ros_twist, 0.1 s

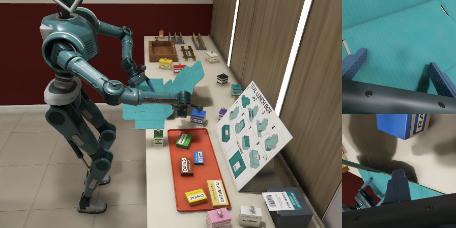R 574 -251 896, 1 69 -72, -3 -72 -69, 0. L 406 23 838, 53 -45 -72, -65 -76 0, 110. Base. Camera 424 -1437 1678, 7 83 -56, 100 -7 2

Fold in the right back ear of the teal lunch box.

right_twist: {linear: {x: 0.000, y: 0.000, z: 0.000}, angular: {x: 0.00, y: 0.00, z: 0.00}}
right_gripper: {position: 0.000}
left_twist: {linear: {x: 0.000, y: 0.000, z: 0.000}, angular: {x: 0.00, y: 0.00, z: 0.00}}
left_gripper: {position: 0.110}
cmd_vel: {linear: {x: 0.000, y: 0.000}, angular: {z: 0.00}}
